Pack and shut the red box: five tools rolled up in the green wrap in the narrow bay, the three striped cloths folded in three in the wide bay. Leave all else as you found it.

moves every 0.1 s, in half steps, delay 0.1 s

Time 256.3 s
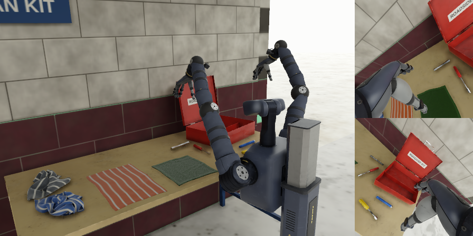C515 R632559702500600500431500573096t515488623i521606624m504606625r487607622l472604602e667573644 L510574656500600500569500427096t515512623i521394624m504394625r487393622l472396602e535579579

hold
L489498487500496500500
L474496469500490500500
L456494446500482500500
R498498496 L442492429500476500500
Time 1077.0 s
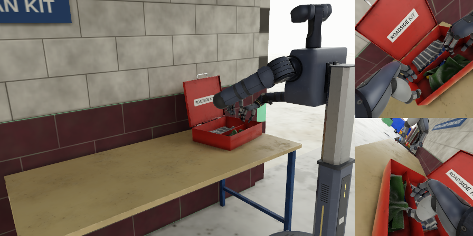C515 R618641748468594486413465464031t515524624i521570625m504570625r488571622l473573609e710588714 L592615705500600499561500421030t515475624i521431625m504431625r488430622l472428609e556575623

R485554494499482506500
R490544494501486503500
R495532497500490500500
R499516497500496500500
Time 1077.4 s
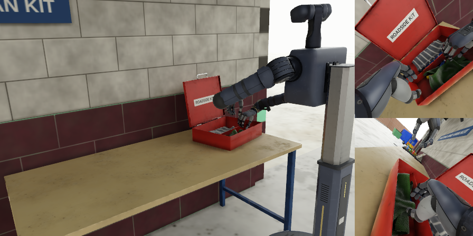C515 R615651747466592480420461454031t515524624i521570625m504570625r488571622l473573609e692585713 L592615705500600499561500421030t515475624i521431625m504431625r488430622l472428609e556575623

hold
hold
R502500501
hold
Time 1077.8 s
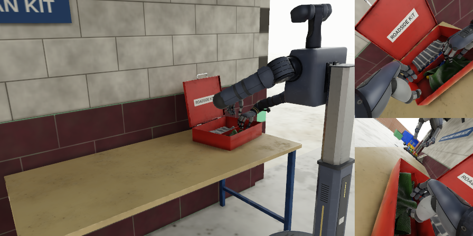C515 R615652747466592480421461453031t515524624i521570625m504570625r488571622l473573609e688584713 L592615705500600499561500421030t515475624i521431625m504431625r488430622l472428609e556575623

hold
Re505504503
R500498500e515514502 L500498500e498506503
Re526526504 Le497510505
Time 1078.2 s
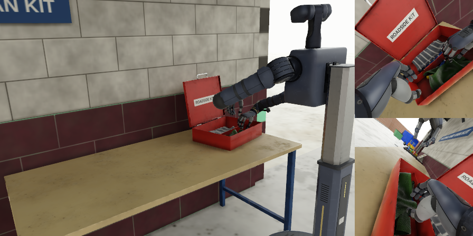C515 R615652747467592480421461453031t515524624i521570625m504570625r488571622l473573609e688584713 L592615705500600499561499421030t515475624i521431625m504431625r488430622l472428609e556575623

Re530534504 Le496514507
Re532538505 Le496518507
R500498500e529540506 Le497522510
Re528540507 Le497522510
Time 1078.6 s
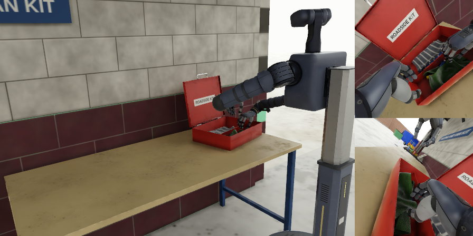C515 R615652747467592480421461453031t515524624i521570625m504570625r488571622l473573609e694590714 L592615705500600499561500421030t515475624i521431625m504431625r488430622l472428609e555578624

Re525538508 L501498498e497522510
Re524536507 Le497522510
R500500500e519536507 Le497522510
Re516532507 Le498520511
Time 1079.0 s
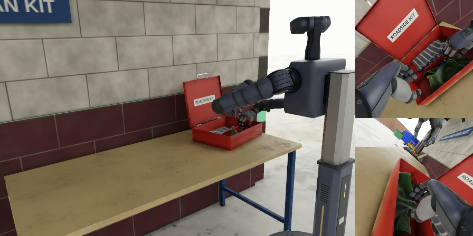C515 R615652747467592480421461453031t515524624i521570625m504570625r488571622l473573609e700599715 L592615705500600499561499421030t515475624i521431625m504431625r488430622l472428609e554583626

R500500500e513528505 L500500500e499518509
Re510522503 Le499514506
Re507516504 Le499510506
R500502500 L500500500
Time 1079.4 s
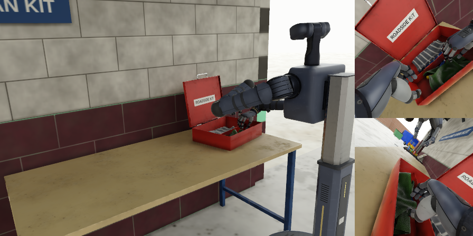C515 R615652747467592480421461453031t515524624i521570625m504570625r488571622l473573609e703605716 L592615705500600500561500421030t515475624i521431625m504431625r488430622l472428609e554587628

hold
R501500498
hold
R500500500
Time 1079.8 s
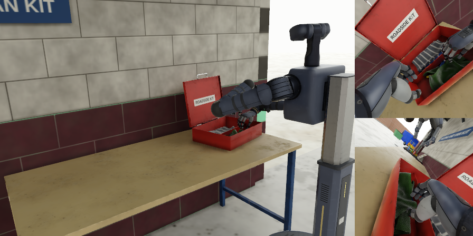C515 R615652747466592480421461453031t515524624i521570625m504570625r488571622l473573609e703606717 L592614705500600499561500421030t515475624i521431625m504431625r488430622l472428609e554587628

hold
R498502499
R498506499
R497512498
R495516497
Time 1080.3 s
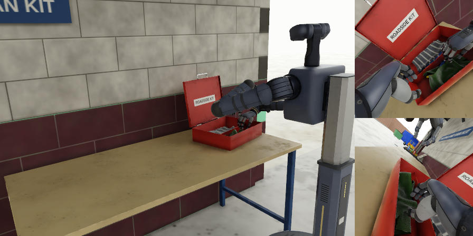C515 R614653747467592480421461453031t515524624i521570625m504570625r488571622l473573609e703606717 L592615705500600499561500421030t515475624i521431625m504431625r488430622l472428609e554588628

R493518496
R494516494
R495514497
R497512498
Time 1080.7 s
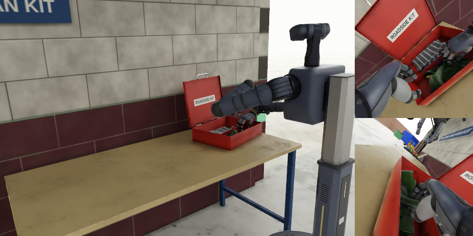C515 R613657746467592480421461453031t515524624i521570625m504570625r488571622l473573609e701607716 L592615705500600499561499421030t515475624i521431625m504431625r488430622l472428609e554588628

R497508498
hold
hold
Ri500499500m500499500r500498500
Rt500501500r500494500l500494500
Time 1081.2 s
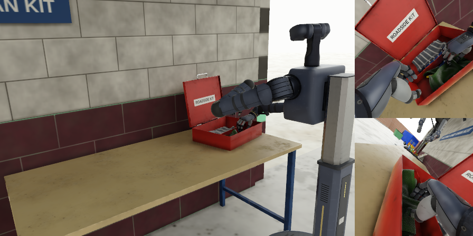C515 R613658746466592480421461453031t515524624i521570625m504570625r488571622l473573609e699607715 L592615705500600499561499421030t515475624i521431625m504431625r488430622l472428609e554588628

Rt500506499i499497499m500498499
Rt500503500i500497500m500497500r500499500l500498500
Rt500503500i500498500m500499500r500498500l500498500
Rt501508498i500496499m500497499r500498500l500498500
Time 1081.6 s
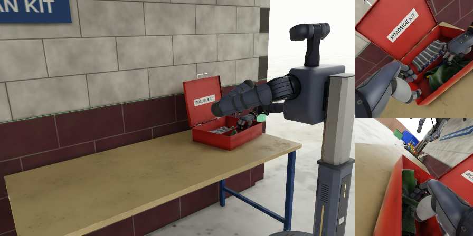C515 R613658746466592480421461453025t515527624i521567625m504568625r488566622l473568609e700607715 L592615705500600499561499421030t515475624i521431625m504431625r488430622l472428609e554588628

Rt500501500i500499500m500499500r500497500l500497500
Rt500503500i500498500m500498500r500498500l500498500
Rt499499502i500498501m500497501
Rt500497501i500501500m500501500r500498500l500498500
Rt500505499i500497500m500498500r500497500l500497500
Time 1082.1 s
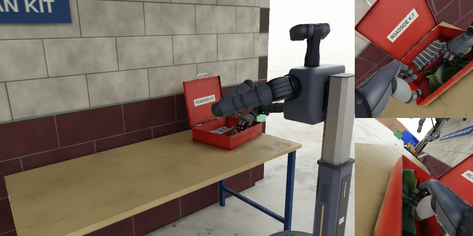C515 R613658746466592480421461453018t515531624i521564625m504564625r488563622l473565609e700607715 L592615705500600499561499421030t515475624i521431625m504431625r488430622l472428609e554588628

Rt501513496i500493498m500496499r500496500l500496500
Rt501516495i500491498m500494499
hold
Rt501507498i499496499m500497499r500499500
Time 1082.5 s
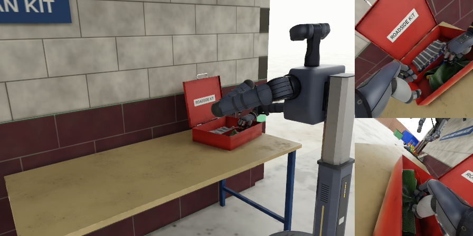C515 R613658746466592480421461453004t516541621i521559624m504560624r488559622l473561609e700607715 L592615705500600499561500421030t515475624i521431625m504431625r488430622l472428609e554588628

Rt501507498i499495499r500499500l499499500
Rl499498500
Rt501508497i500494498m500497499r500498500
Rl500498500
Ri500494498
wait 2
R501494498
R505488496
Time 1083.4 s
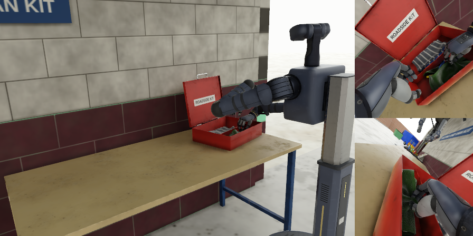C515 R613658746466592480421461453002t516542621i521559624m504558624r488556622l472558609e700607715 L592615705500600499561499421030t515475624i521431625m504431625r488430622l472428609e554588628

R508482495i500493498
R508478495
R508478495r500499500
R507478492t501509497m500497500
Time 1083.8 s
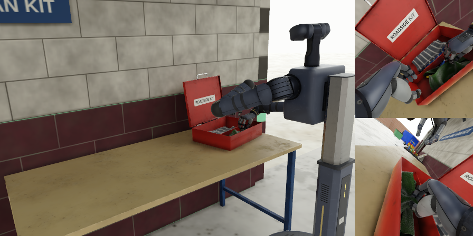C515 R614655745467592480421461453002t516542622i521558625m504558624r488556622l472557609e703608716 L592615705500600499561499421030t515475624i521431625m504431625r488430622l472428609e554588628

R509478493
R510478492l500499500
R511480490t501510497i499492498m501497499r500499500
R511482490l500499500
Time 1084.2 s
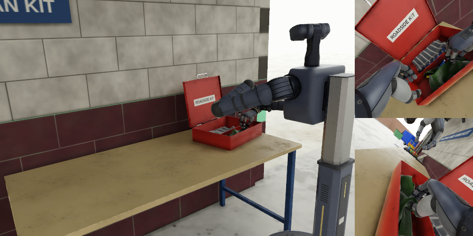C515 R616650743467592480421461453001t516542622i521559625m504558625r488555622l472557609e708608716 L592615705500600499561499421030t515475624i521431625m504431625r488430622l472428609e554588628

R512482488l500499500
R513482487t501511496i499491497m500496499r500499500l500498500
R513484487
R514484488r500499500
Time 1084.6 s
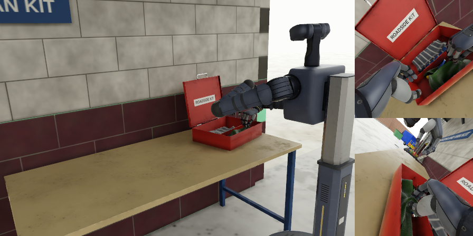C515 R618646741466592480421461453001t516542622i521558625m504558625r488554622l472556609e713608716 L592615705500600499561499421030t515475624i521431625m504431625r488430622l472428609e554588628

R514486488m500496498
R514488485r500499500
R515490486
R515490486
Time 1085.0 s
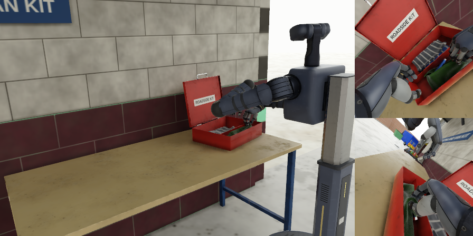C515 R621643738467592480421461453001t516542622i520558625m504557625r488553622l472555609e718608715 L592615705500600499561499421030t515475624i521431625m504431625r488430622l472428609e554588628

R516494484
R516496484e526498499
R515496486
R514496488
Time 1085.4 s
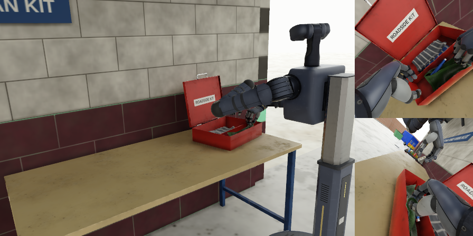C515 R624642735466592480421461453001t516542622i520558625m504557625r488553622l472555609e723608715 L592615705500600499561499421030t515475624i521431625m504431625r488430622l472428609e554588628

R512498488
R510498492
hold
R501500498
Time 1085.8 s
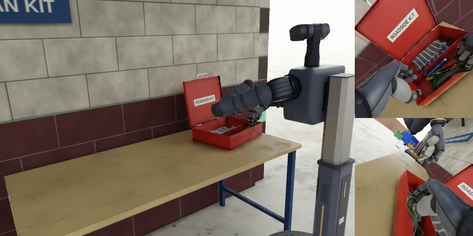C515 R627641732466592480421461453001t515542622i520558625m504557625r488553622l472555609e726608714 L592615705500600499561499421030t515475624i521431625m504431625r488430622l472428609e554588628

hold
hold
hold
hold
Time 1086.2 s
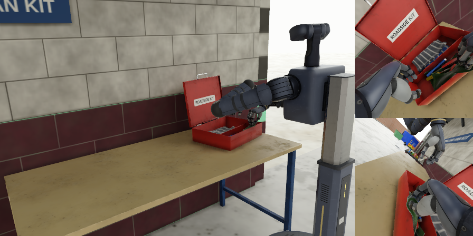C515 R627641732466592480421461453001t515542622i520558625m504557625r488553622l472555609e726608714 L592615705500600499561499421030t515475624i521431625m504431625r488430622l472428609e554588628

hold
hold
hold
L498512508502502504500t500498500r500501500l500501500
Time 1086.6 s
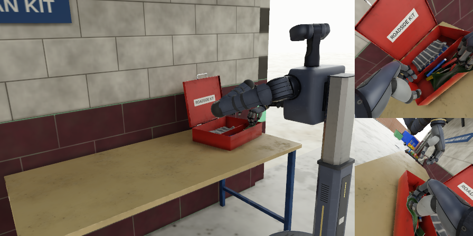C515 R627641732466592480421461453001t515542622i520558625m504557625r488553622l472555609e726608714 L592615705500600499561499421030t515475624i521431625m504431625r488430622l472428609e554588628

L496526519503506507500t500499500i500501500m500501500
L495538525504510509500
L493546531507512511500
L492548533508510514500
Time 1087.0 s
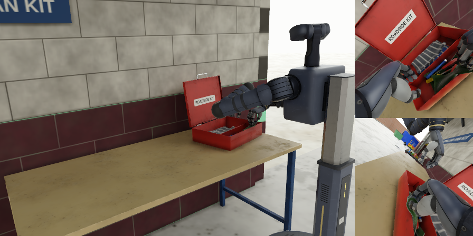C515 R627641732466592480421461453001t515542622i520558625m504557625r488553622l472555609e726608714 L591620709496600501558504418028t515474624i521431625m504432625r488431621l472429609e555589628

L492548533508510514500
L492548533509512512500
L492550533507512511500
L493552531506510510500e510512503
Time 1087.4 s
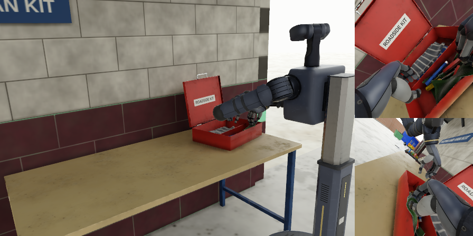C515 R627641732466592480421461453001t515542622i520558625m504557625r488553622l472555609e726608714 L589630716486599508550514414028t515474624i521432625m504432625r488431621l472429609e557593628

L495552527506508510500e510512506
L497554521e514518504
L497556517e517522503
L497552512e515520502
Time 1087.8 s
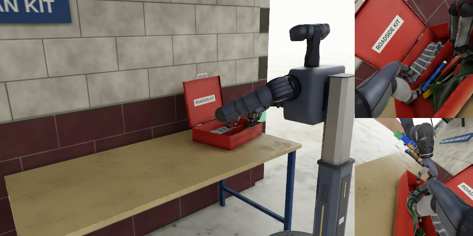C515 R627641732466592480421461453001t515542622i520558625m504557625r488553622l472555609e726609714 L587642723480597512544519412028t515474624i521432625m504432625r488431621l472429609e559596629

L498544511e512516503
L500534507
L500524504
L501512503
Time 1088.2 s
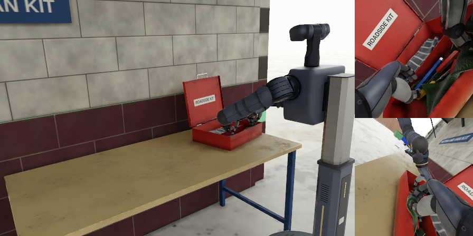C515 R627641732466592480421461453001t515542622i520558625m504557625r488553622l472555609e726609714 L587652725481597512544520412028t515474624i521432625m504432625r488431621l472429609e562600630

hold
hold
hold
hold
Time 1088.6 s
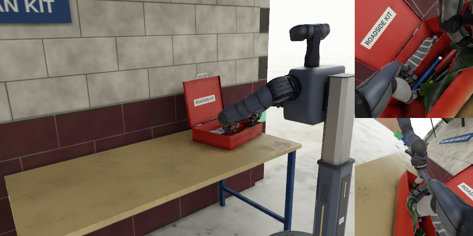C515 R627641732466592480421461453001t515542622i520558625m504557625r488553622l472555609e726609714 L587654725481597512544520412028t515474624i521432625m504432625r488431621l472429609e563601630

hold
L500498500
hold
hold
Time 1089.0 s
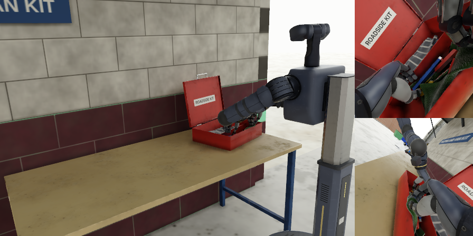C515 R627641732466592480421461453001t515542622i520558625m504557625r488553622l472555609e726609714 L587654725481597512544520412028t515474624i521432625m504432625r488431621l472429609e563601630

hold
L503500499
L503506499
L501510498
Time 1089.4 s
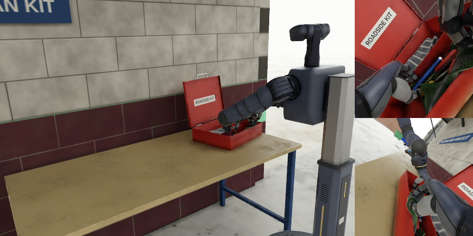C515 R627641732466592480421461453001t515542622i520558625m504557625r488553622l472555609e726609714 L587654726481597512544520412028t515474624i521432625m504432625r488431621l472429609e563601630

L501512498
L503512499
L503512499
L501510498
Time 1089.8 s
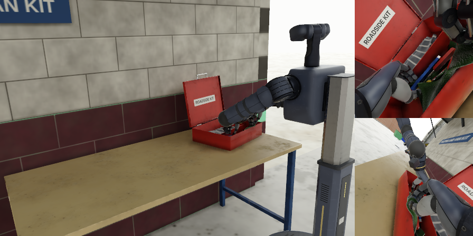C515 R627641732466592480421461453001t515542622i520558625m504557625r488553622l472555609e726609714 L587656725481597512544520412028t515474624i521432625m504432625r488431621l472429609e564602630

L500510500
L500510500
L501510498
L501508498
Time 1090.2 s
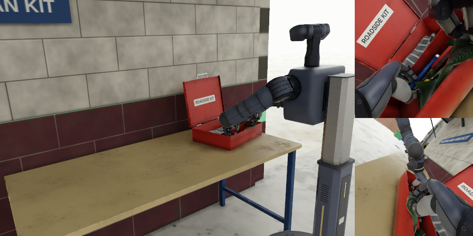C515 R627641732466592480421461453001t515542622i520558625m504557625r488553622l472555609e726609714 L587658725481597512544520412028t515474624i521432625m504432625r488431621l472429609e565603630

hold
hold
hold
hold
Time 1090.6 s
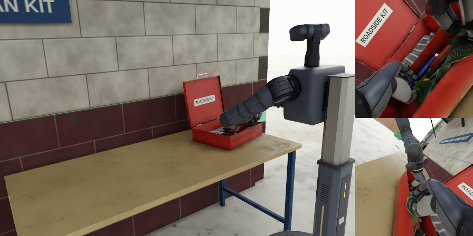C515 R627641732466592480421461453001t515542622i520558625m504557625r488553622l472555609e726609714 L588660725481597512544520412028t515474624i521432625m504432625r488431621l472429609e565604630

hold
hold
Lt500499500r500503500l500503500
Lt500494499i500502500m500502500
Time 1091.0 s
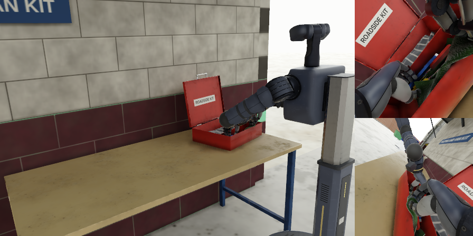C515 R627641732466592480421461453001t515542622i520558625m504557625r488553622l472555609e726609714 L588660725481597512544520412028t515474624i521432625m504432625r488431621l472429609e565604630

Lt500499500i500499500m500501500
Lt500494499i500503500m500502500
Lt500501500
Lt500497500i500502500
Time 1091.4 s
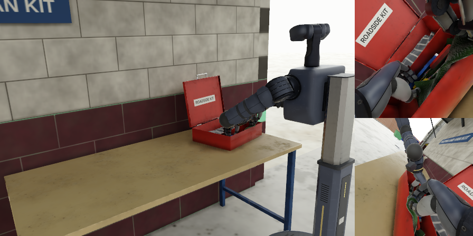C515 R627641732466592480421461453001t515542622i520558625m504557625r488553622l472555609e726609714 L588660725481597512544520412023t515471624i521432625m504433625r488434621l472432609e565604630

Lt500500501i500502500m500503500r500503500l500503500
Lt500499500i500501500m500501500
Lt501494498i500504499m500503499r500506500l500506500
Lt500499500i500499500m500501500r500503500l500503500
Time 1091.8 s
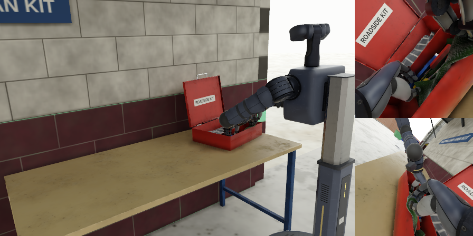C515 R627641732466592480421461453001t515542622i520558625m504557625r488553622l472555609e726609714 L588660725481597512544520412019t515469624i521435625m504436625r488436621l472434609e565604630

Lt500496499i500502500m500501500r500503500l500503500
Lt500492498i500504499m500502499
Lt500502501i500501500m500501500r500497500l500497500
Lt500501501r500501500l500501500
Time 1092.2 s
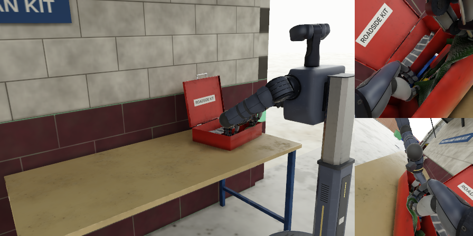C515 R627641732466592480421461453001t515542622i520558625m504557625r488553622l472555609e726609714 L588660725481597512544520412011t515464623i521438625m504437625r488440622l472438609e565604630

Lt499503502i500500501m500501501r500501500l500501500
Lt500499500i500500501m500500501r500503500l500503500
Lt500493498i500504499m500502499r500503500l500503500
Lt500499500i500501500m500501500r500502500l500502500
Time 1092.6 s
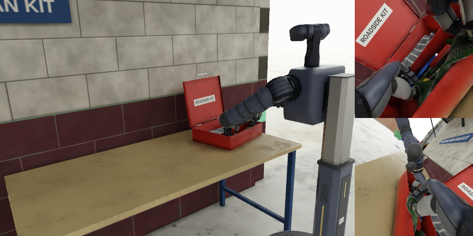C515 R627641732466592480421461453001t515542622i520558625m504557625r488553622l472555609e726609714 L588660725481597512544520412012t515465624i521438625m504438625r488441622l472439609e565604630

Lt500497499i500502499m500502499r500502500l501502500
Lt500501501i500501500m500502500r500503500l501503500
Lt500499501i500503500m500504500r500505500l500505500
Lt500499501m500504501r500505500
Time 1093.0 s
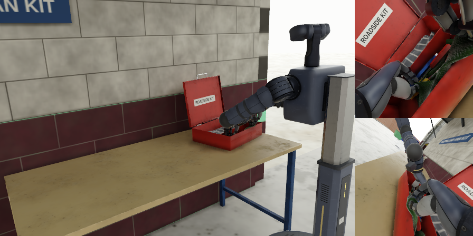C515 R627641732466592480421461453001t515542622i520558625m504557625r488553622l472555609e726609714 L588660725481597512544520412006t515462623i521441625m504440625r488444622l473442609e565604630

Lt500497500i500503500m500504500r500505500l500505500
Lt500496500i500504500m500505500r500505500l500505500
Lt500496500m500505500r500504500l500505500
Lt500495500i500504500m500505500
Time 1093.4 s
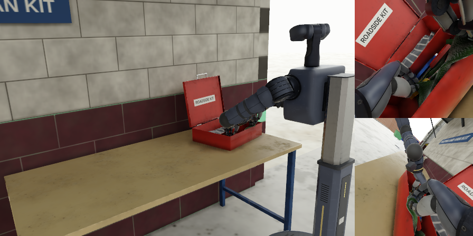C515 R627641732466592480421461453001t515542622i520558625m504557625r488553622l472555609e726609714 L588660725481597512544520412001t515460624i521444625m504445625r487450622l472448609e565604630

Lt500494500i500505500m500506500
Lt500493499i500506500m500506499
Lt500497499i500507499
Lt500492498m501505498
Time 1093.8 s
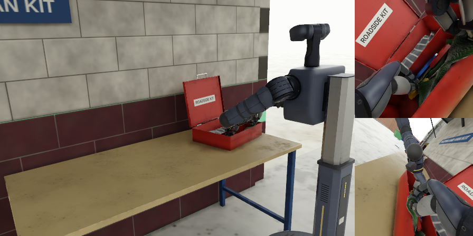C515 R627641732466592480421461453001t515542622i520558625m504557625r488553622l472555609e726609714 L588660725481597512544520412000t516460626i521446627m503450627r487453622l472451609e565604630

Lt500487496i499509497m501504498
Lt501482494i499509497m501504498
Lt502480493i499510496m500505497
hold
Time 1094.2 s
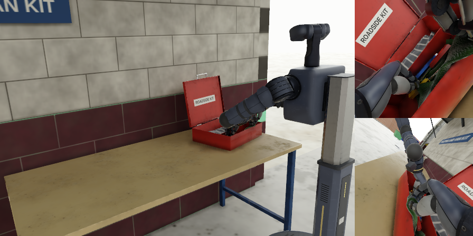C515 R627641732466592480421461453001t515542622i520558625m504557625r488553622l472555609e726609714 L588660725481597512544520412000t515457625i521450626m504453626r487453622l472451609e565604630

hold
hold
hold
hold
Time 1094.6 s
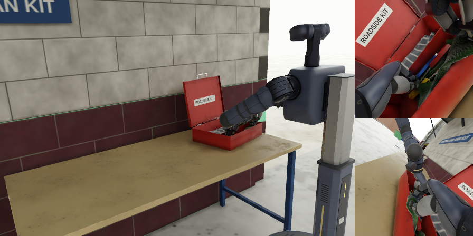C515 R627641732466592480421461453001t515542622i520558625m504557625r488553622l472555609e726609714 L588660725481597512544520412000t515455625i522448626m503453625r487453622l472451609e565604630

L501494498
L501488494
L501482491
L502480489
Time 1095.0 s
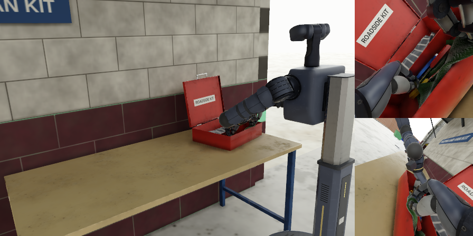C515 R627641732466592480421461453001t515542622i520558625m504557625r488553622l472555609e726609714 L588658725481597512544520412000t515455625i522448626m503453625r487453622l472451609e564603629

L503480490
L502482492
L500486496
L500490496t500502499i499501499m501497500r500496500l500496500
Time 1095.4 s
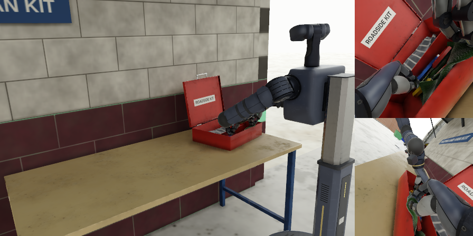C515 R627641732466592480421461453001t515542622i520558625m504557625r488553622l472555609e726609714 L588654723481597512544520412000t515455625i522448626m503453625r487453622l472451609e563602628

hold
Li499502499r500497500
Lt501494498i499505498m500500499
L502500501i499504499
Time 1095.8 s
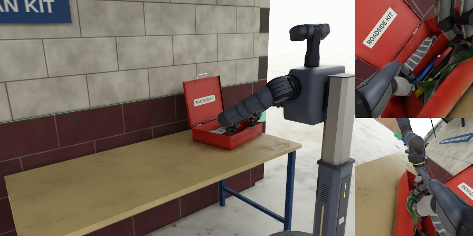C515 R627641732466592480421461453001t515542622i520558625m504557625r488553622l472555609e726609714 L588653722481597512544520412000t515458624i521448626m504451625r487449622l472448609e562602628

Le498492503
Lt501495499l500499500
L498500503493498496500t500501500i500500499m500496501r500496500l500495501
L498502508483494490500t500510500i500491500m500493500r500489500l499490501
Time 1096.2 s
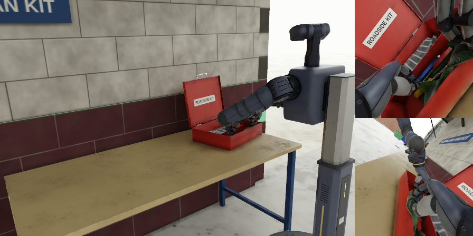C515 R627641732466592480421461453001t515542622i520558625m504557625r488553622l472555609e726608714 L588653723481597512544520412000t515457624i521447626m504450625r487449622l472447609e562601628

L495500513477488484500t500517500i500486501m500480503r500487500l500488500
L495500516474486482500i500488500m500486500r500491500l501488499
L496500514474488482500t500509500i500492499m500491500r500492500l500491499
L497502512477490484500m500498499l500495500
